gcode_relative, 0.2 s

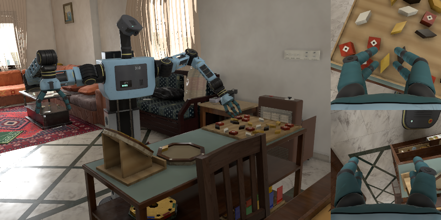R 337 -463 1061, 0 0 -100, 0 100 0, 112, tips 19 -66 131, 19 66 131, -19 66 131, -19 -66 131. L 344 576 879, 53 29 -80, 48 -88 0, 34, tips 19 25 131, 19 -25 131, -19 -25 131, -19 24 131. Base. Camera 1693 -601 1342, -86 44 -24, 46 89 -4

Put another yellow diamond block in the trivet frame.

T2 G91 G1 X1.0 Y2.2 Z-2.8 A0.3 B-0.3 C0.0 S33.5
